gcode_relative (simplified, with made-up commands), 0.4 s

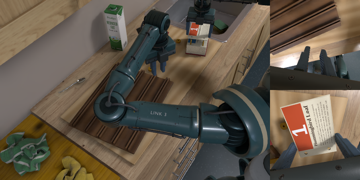R 596 -67 113, 1 1 -100, -67 -74 -1, 89. L 400 251 205, 1 0 -100, -1 -100 0, 24. Base. Camera -187 559 878, 61 -22 -76, -43 -90 -8

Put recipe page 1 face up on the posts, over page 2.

T1 G91 G1 X-2.9 Y2.8 Z-12.1 A0.0 B0.0 C0.0 S83.2
